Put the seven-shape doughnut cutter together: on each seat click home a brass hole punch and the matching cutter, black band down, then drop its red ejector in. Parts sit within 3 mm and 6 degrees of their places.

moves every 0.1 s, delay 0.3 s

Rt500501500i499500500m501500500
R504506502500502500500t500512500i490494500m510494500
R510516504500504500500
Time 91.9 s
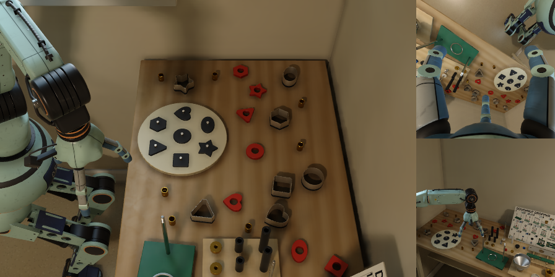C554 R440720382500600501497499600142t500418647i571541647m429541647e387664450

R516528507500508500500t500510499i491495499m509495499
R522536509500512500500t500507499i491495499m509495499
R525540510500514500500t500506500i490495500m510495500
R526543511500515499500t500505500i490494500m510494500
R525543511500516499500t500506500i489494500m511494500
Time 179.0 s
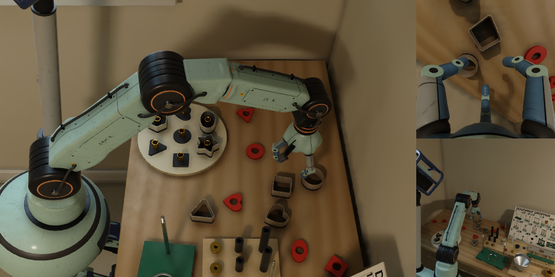C554 R562784432499600500465499594070t500457647i537521646m463521646e483697417

hold
hold
hold
R499505499
R498511497
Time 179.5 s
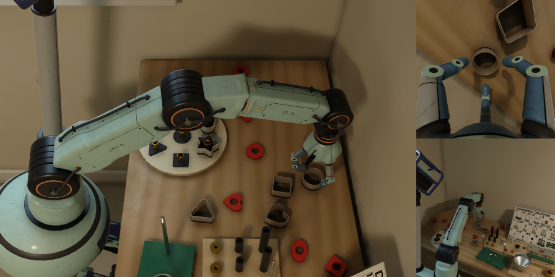C554 R570788430500600500465500594070t500457647i537521646m463521646e487703417

R499513497
R500512499t500506500i495498500m505497500
R500509500t500512500i490495500m510494500
R499506500t500512500i490495500m510494500
Rt500501500i499500500m501500500
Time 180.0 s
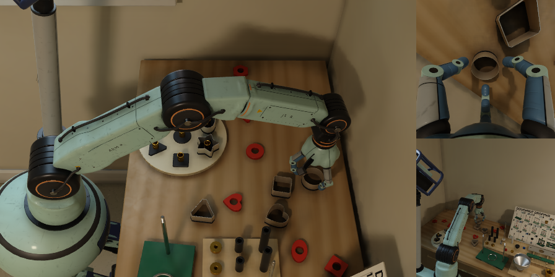C554 R570792429500600500465500594070t500457647i537521646m463521646e488704417

R500502500t500504498i494496498m507496498
Rt500513495i484490494m518490493
Rt500521492i475485489m527485488
Rm525486488
Rm524486489
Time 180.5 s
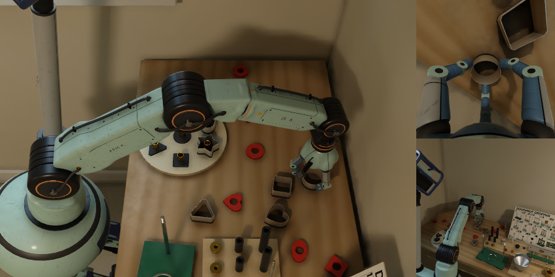C554 R570794429500600500465500594054t500466646i531518646m469517646e488705417

R499498501
R494490506
R488482512
R477480522
R466482530
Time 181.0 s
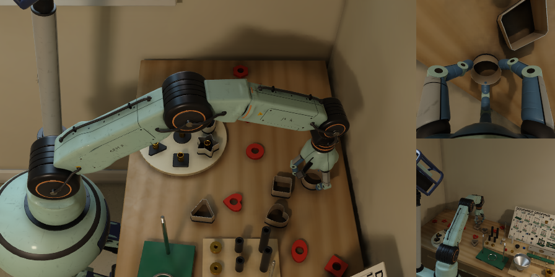C554 R569794430500600500465500594052t500467646i530517646m471517646e487703417

R459484531500499500500
R457486530
R455488528
R454490526
R452491524
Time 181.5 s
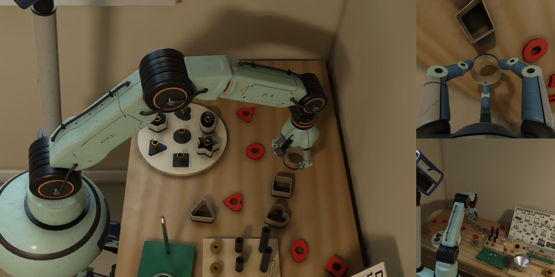C554 R552784443501600500465500594052t500467646i530517646m471517646e473687421

R450491523500499501500
R450493520
R449494518
R448495515
R448496513
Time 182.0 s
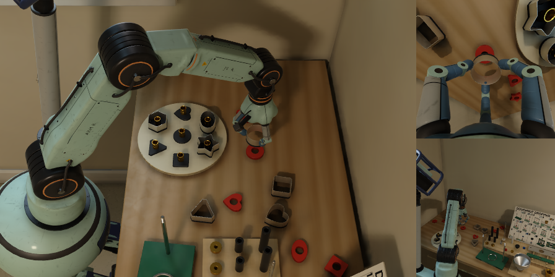C554 R526779457501600500464501593052t500467646i530517646m471517646e455674422

R448499510501499502500
R447502508
R449507505
R456512502
R470516500
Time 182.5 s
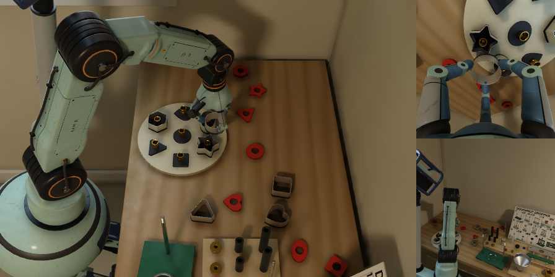C554 R497777464501600500463500593052t500467646i530517646m471517646e439666417

R484517500
R493511500
R498503500
hold
hold
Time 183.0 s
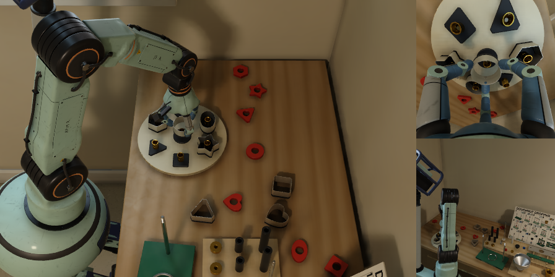C554 R479785464500600500463500593052t500467646i530517646m471517646e436664416

hold
R500502499
R500504499
R500505499
R500505500
R500505500
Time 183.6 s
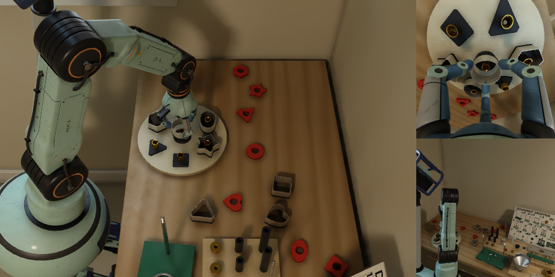C554 R479786464500600501463499593052t500467646i530517646m471517646e436664416

R500505500
R500505500
R500505500
R500505500m523485489
R500505500
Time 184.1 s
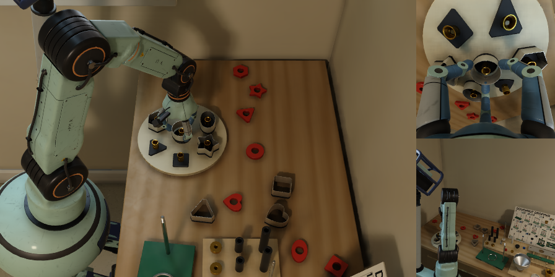C554 R479789464500600500463500593052t500467646i530517646m471517646e438665417

R500505500
R500505500
R500507500
R500509500
R500511500m525487490
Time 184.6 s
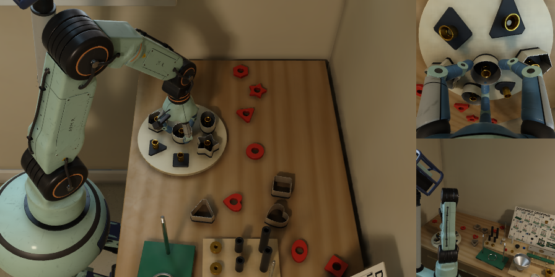C554 R479791464500600501463500593052t500467645i530517645m470516645e439666418

R500512500
R501500500
R500499500
hold
hold
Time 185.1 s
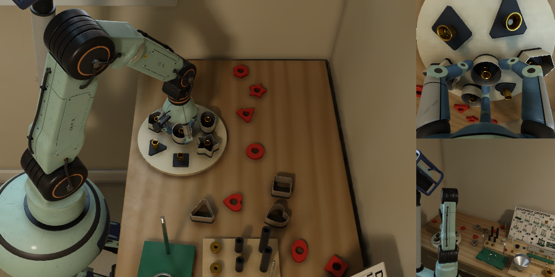C554 R479791464500600501463499593052t500467645i531517646m471517645e439666419

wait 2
R500500500t500516495i478488492m520488492
R500499500t500507498i490495497m509495497
R500498500t500499500i501500500m499500500
R500496500t500497500i502501500m498501500
R502487498t500497500i503502500m497502500
R507479496t500500499i500501500m500501500
R521480488500502500500t500496500i503502500m496503500
R535486480499504500500t500495501m496503501
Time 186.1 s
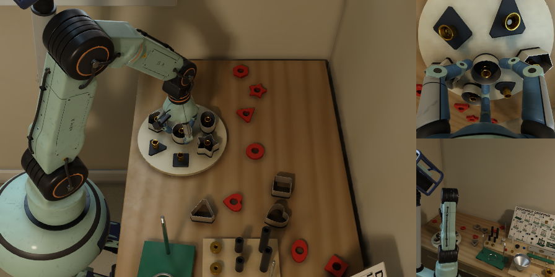C554 R479790464500600501463499593057t500464646i533518646m469518645e438665417

R543491476499505500500t500495501i503502501m495502501
R544495475500505500500m497501501
R543498474500505499500
R544499474499506499500t500499500m499501500
R544501474499507499500i500501500
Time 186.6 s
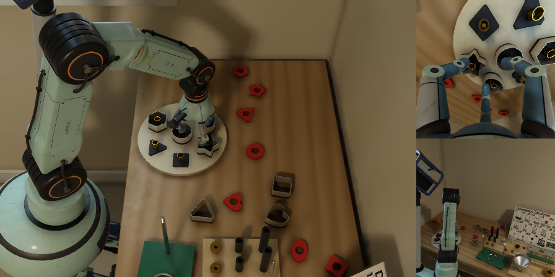C554 R495781455499600501469499595067t500458646i536520646m464521646e440666415

R545502474499507499500
R545502475499506499500
R544502475499506499500
R544504474500506499500
R543506475500505500500
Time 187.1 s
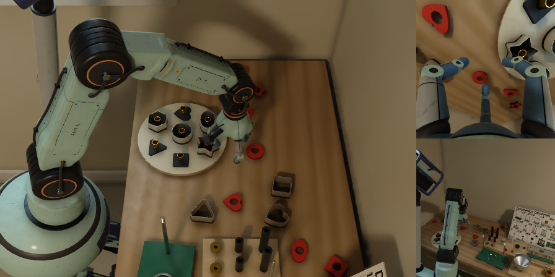C554 R520781441500600501480499598069t500457646i537521647m463522646e453672416

R540507477499504500500
R536508479499504499500
R526510485
R516511491
R508507496
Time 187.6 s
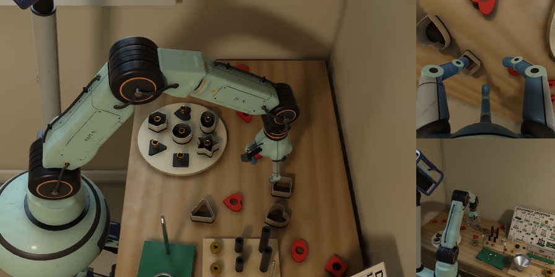C554 R543784428499600500490500599070t500457646i537522647m463522646e469682414

hold
hold
hold
R499506499
R498512497
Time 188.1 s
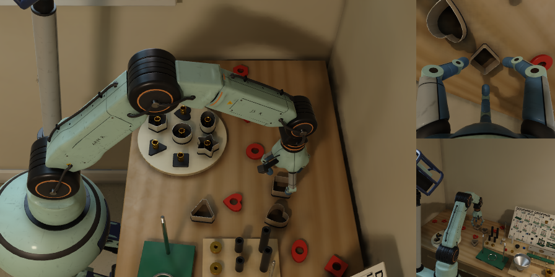C554 R549787424500600500491500600070t500457646i537522647m463522646e472685413

R498514497
R499512499t500506500i495497500m505497500
R500509500t500512500i490494500m510494500
R500506500t500512500i489493500m510494500
R500503500t500501500i498499499m501499500
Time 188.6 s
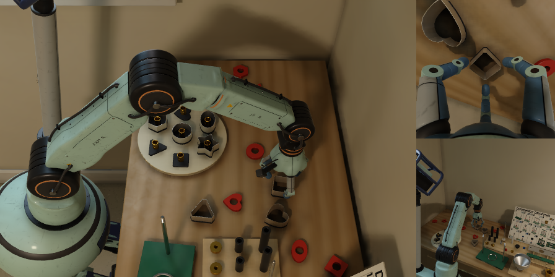C554 R549792423500600500491500600069t500458646i537522647m463522646e474687413

R500502500t500505498i491495496m509495497
Rt500514494i481489491m519489491
Rt500520492i475486488m526485488
Ri476487489
Rm524486489
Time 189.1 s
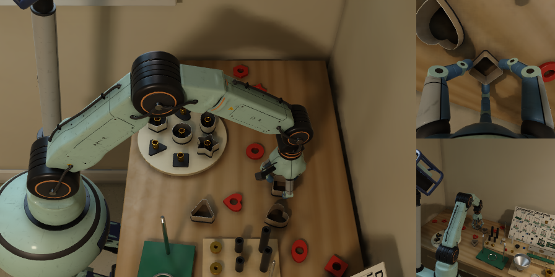C554 R549794423500600500491500600053t500466646i529517646m470518646e474687413

R499498500
R494490502
R486480504500499500500t500518494m524485489
R472477508500498500500
R459479512500498500500
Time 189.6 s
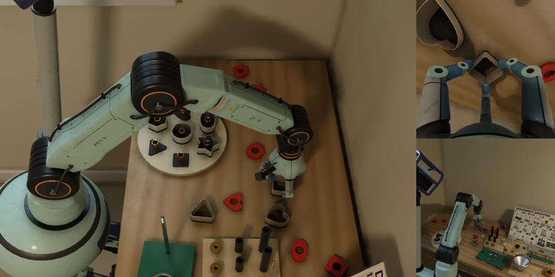C554 R548793423500600500491500600051t500467645i529516645m470518646e473686413

R452482515500497500500
R450484515500497501500
R450487515500497501500
R449489515500496501500
R449491515500496501500t500518493i476489490
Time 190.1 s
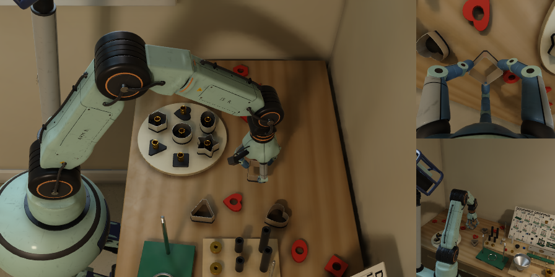C554 R526782430501600500486500599051t500467646i529516645m470517646e454672413

R448492515500496501500
R449495516501497501500
R450499516501497501500
R453506514500497501500
R459512512500498501500
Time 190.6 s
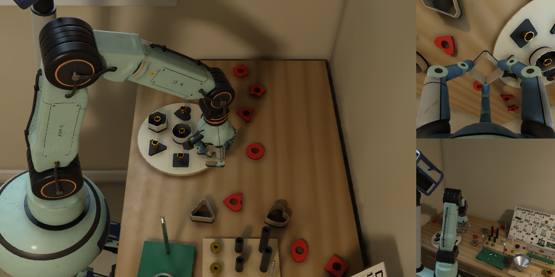C554 R498778438502600500480500598051t500467645i528517645m470517646e433663410

R473517508
R486518505
R495512502
R498504500
hold
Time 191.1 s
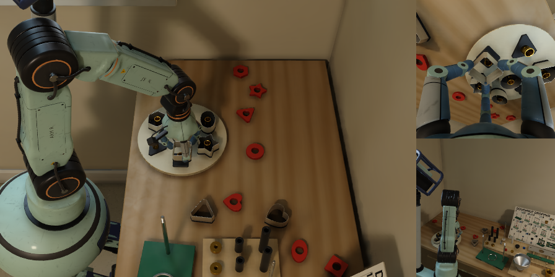C554 R480784443501600500477500597051t500467645i528517645m470517646e427662408

hold
R501500500
R501502501500499501500
R500504501
R500505500500499500500
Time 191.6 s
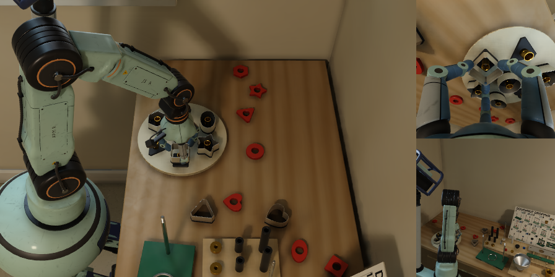C554 R479785443501600500477500597051t500467645i528517645m470517646e428662408

R500505500
R500505500
R500505500
R500505500
R500505500
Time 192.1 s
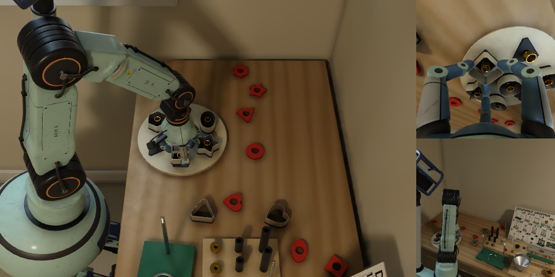C554 R479788443500600500475500597051t500467645i528517645m470517646e430662409

R500505500
R500505500
R500505500
R500506500
R500508500
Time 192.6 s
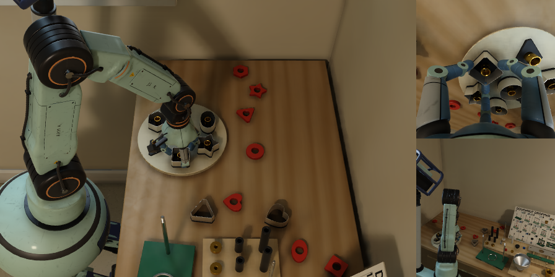C554 R479791443500600500475500597051t500467645i529517645m470517646e432663410

R500510500
R500511500i477486490m524486490
R501500500
hold
hold
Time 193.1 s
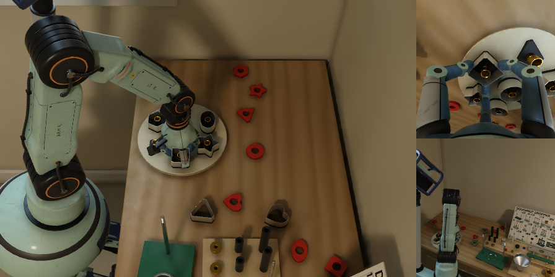C554 R479792443501600500475500597051t500467645i528516644m470517645e433663411

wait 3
R500500500t500512496i484491494m516491494
R500499500t500503499i496498499m504498499
R500498500t500499500i501501500m499501500
R501496500t500497500i503502500m497501500
R501487499t500497500m498501500
R502478495t500500501i497499500m503498500
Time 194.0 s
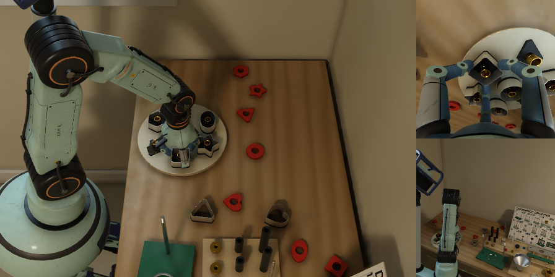C554 R479791443500600500475500597054t500466645i530517645m468518646e432663410

R507479481500504500500t500510499i487492497m514492497
R514484467500509500500t500518495i477487492m523487492
R518491458500511500500t500498501i504502502m497502501
R518497455499513500500
R518501454499514500500
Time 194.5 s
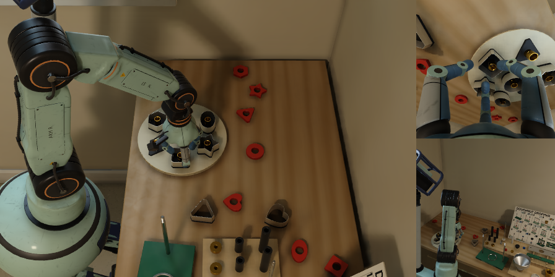C554 R483782435500600501482499598033t500474644i520511642m480512643e424661406

R518504454499513500500t500496501
R517507459499511500500
R515510465499509500500
R510513475499506500500
R506513484499504500500
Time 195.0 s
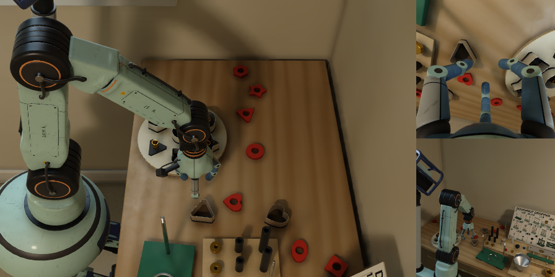C554 R493783411500600501505499600055t500465647i531518647m469518646e428662408

R503508493
R500503498499500499500
hold
R500500500
hold
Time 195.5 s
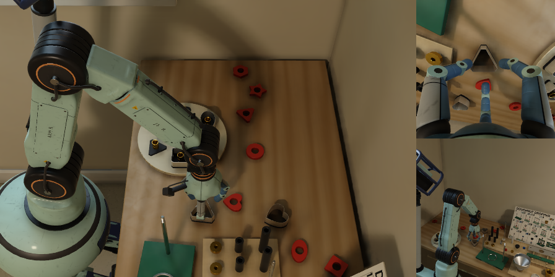C554 R496787404500600501511499599056t500464647i531518647m469518646e434663407

R500502498
R499504497
R498506497
R498509498
R499511499
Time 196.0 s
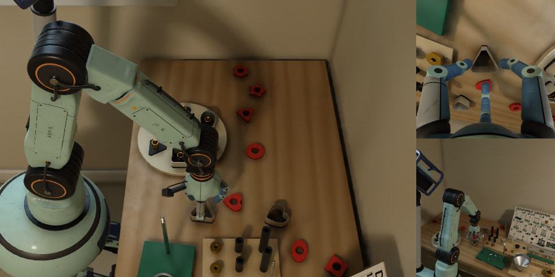C554 R496788403501600500511500599056t500464647i531518647m469518646e434663407

R500511500t500506500i495497500m504498500
R500509500t500512500i489494500m510495500
R500506500t500512500i489494500m510494500
R500503500t500502500i495497500m509495500
Rt500504498i494497497m504498498
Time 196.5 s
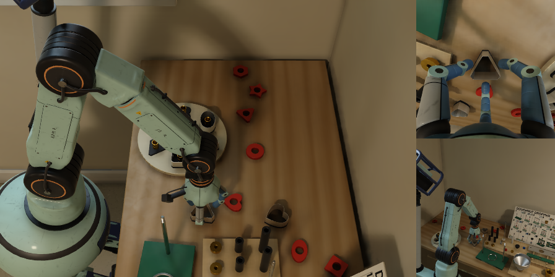C554 R495793402500600500511500599046t500470647i527515647m472516646e438665407

Rt500513494i484490492m514492493
R500502500t500521491i475486486m523487487
Ri476486487
Ri476486487
R500499501t500521490i474484485m525485486
R497489506500499500500
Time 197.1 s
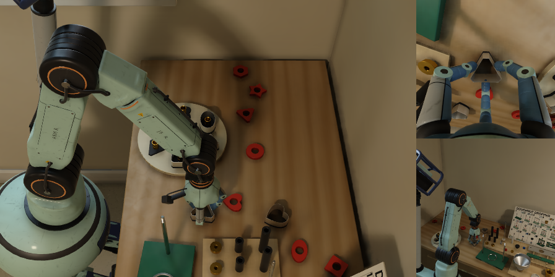C554 R495794402500600500511500599037t500474646i523513646m477514646e439665407

R492479512500497500500t500519492i477486488m522487489
R483476524500492500500t500515494i481488491m517490492
R476477536500487500500t500516494i480488490m519489491
R472480542500484501500t500518492i477486488m521487489
R470483544500483501500t500520491i475485486m524486487
R470486545501482501500t500521490i474484485m525485486
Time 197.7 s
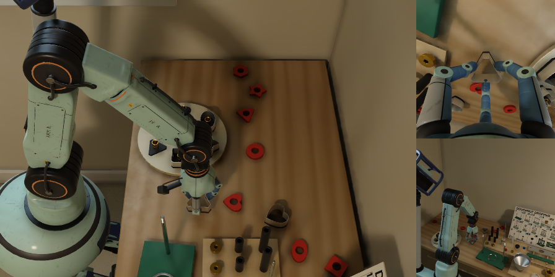C554 R490786410501600500503500600037t500474646i523513646m477514646e425661407

R470489546501481501500
R470493546501482501500
R470497546502483501500
R472504543502485501500
R475511537501488501500
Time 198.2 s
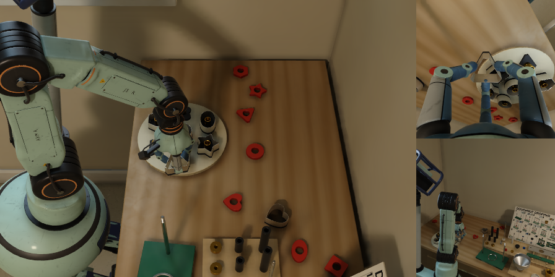C554 R473778435501600499469501595037t500475646i523513646m477514646e415660401

R482518525501492501500
R491519512
R497512505
hold
hold
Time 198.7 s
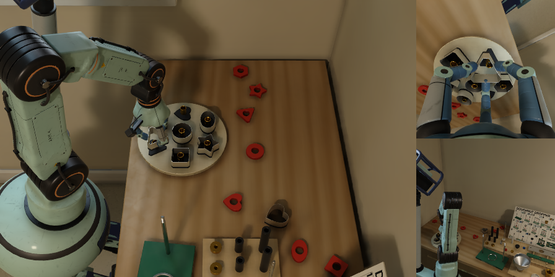C554 R461783453501600499450501586037t500475646i523513646m477514646e423661403

R500500500
hold
R500502500
R500504499
R500505499
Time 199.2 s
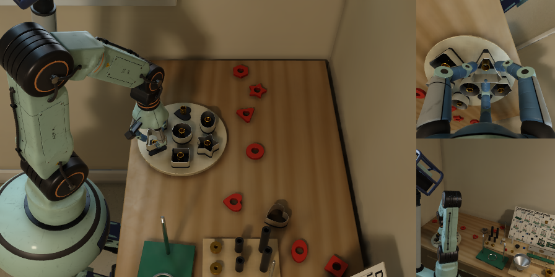C554 R461785453500600500450500586037t500475646i523513646m477514646e424661404

R500505499
R500505500
R500505500
R500505500
R500505500
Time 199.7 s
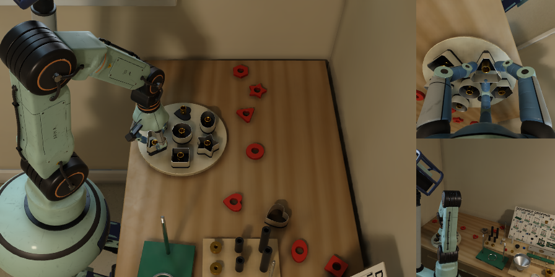C554 R461787453500600500450500586037t500475646i523513646m477514646e425661405

R500505500
R500505500
R500505500
R500505500
R500507500
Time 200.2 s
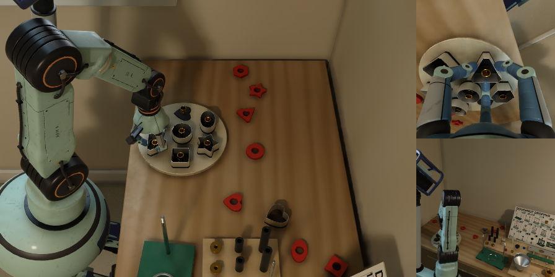C554 R461790453500600500450500586037t500475646i523513646m477514646e427662407

R500509500
R500511500
R501500500
R500499500
hold
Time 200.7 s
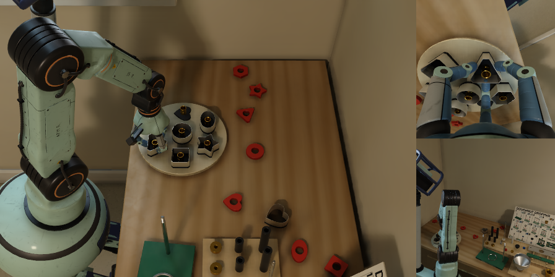C554 R461791453500600500450500586036t500475645i523513645m477514645e428662408

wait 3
Rt500520492i474485486m524486488
Rt500510497i487493495m512493496
R500499500t500499500i500500501m500500501
Rt500498500i502501500m498501500
R501497500t500496499i503502499m497502499
R504486499500501500500i502501499
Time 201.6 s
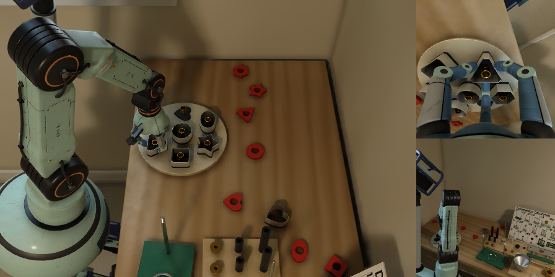C554 R461791453500600500450500586039t500473646i524514647m476514646e427662407

R511475498500503500500t500499500i500500499m499500500
R526474495500505500500t500494501i505503501m495502501
R542479491500508500500t500494501i506503501m495503501
R549486487499510500500t500494501
R551491483499511500500
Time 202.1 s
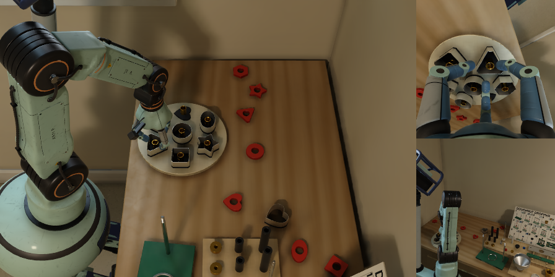C554 R466782452500600501454499589047t500469646i527516646m473516646e423661404

R551496480499512500500i501501500m498501500
R551499477499513499500
R549501475499513499500
R548503473500513499500
R547504470500513499500
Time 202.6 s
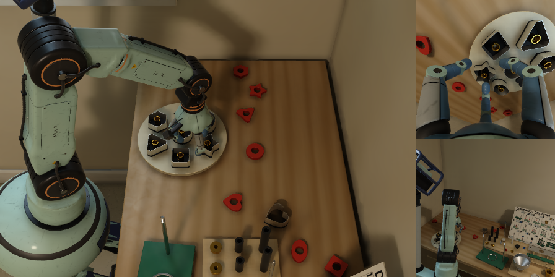C554 R494777443499600501474499597058t500463647i532518647m468519646e432663410

R545505469499513499500
R544506467499513499500
R542507465499512499500
R540509463499511499500
R538510462499510499500
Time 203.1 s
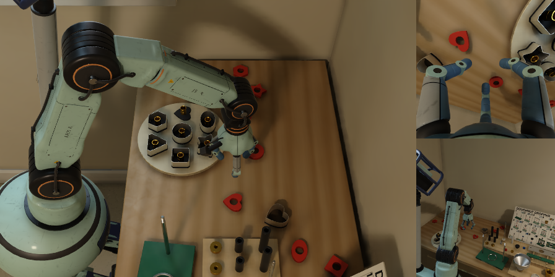C554 R520779426499600501498499600059t500463647i532519647m468519646e449669411

R534511462499509499500
R529512465499507499500
R520513472
R513513481
R506508491
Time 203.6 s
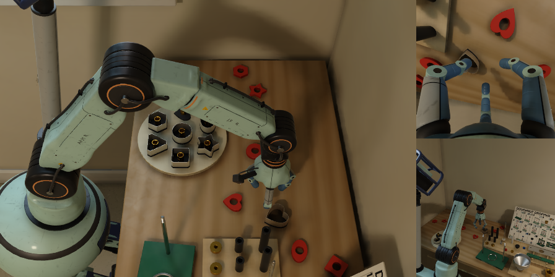C554 R540784406500600501516500599059t500463647i532519647m468519646e464678407

hold
hold
hold
R500506498
R499512497
